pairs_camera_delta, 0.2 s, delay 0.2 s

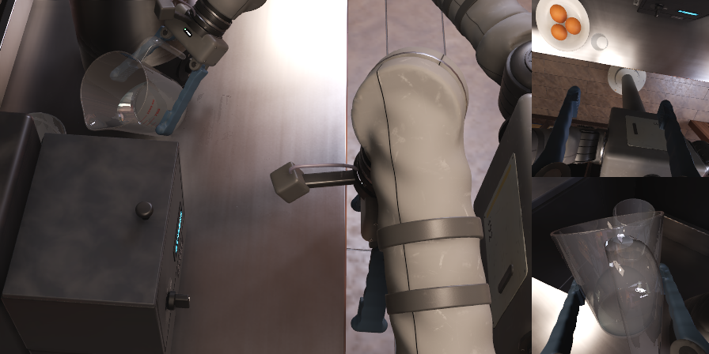R -198 -123 1350, -64 71 30, -62 -71 34, 112. L 106 85 861, -3 56 83, 6 -82 56, 124. Camera 2123, 3 -56 -83

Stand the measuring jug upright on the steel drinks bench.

R: position x=+81 y=+27 z=+14 rotation rx=-8.7 ry=-16.0 rz=-13.7 grip=-9 | L: position x=+0 y=+0 z=+0 rotation rx=-0.1 ry=+0.0 rz=+0.0
